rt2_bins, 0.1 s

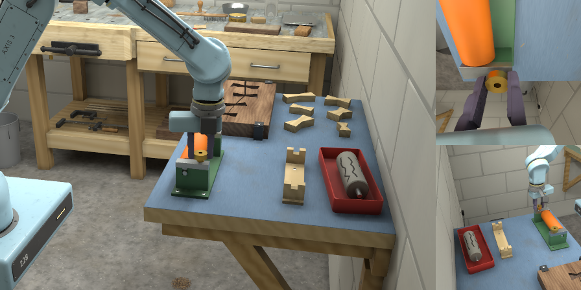R 525 126 93, 0 0 -100, 98 21 0, 27. Camera 683 -867 571, -12 90 -42, 99 15 3

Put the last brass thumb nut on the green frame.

0 128 126 128 128 128 86 254
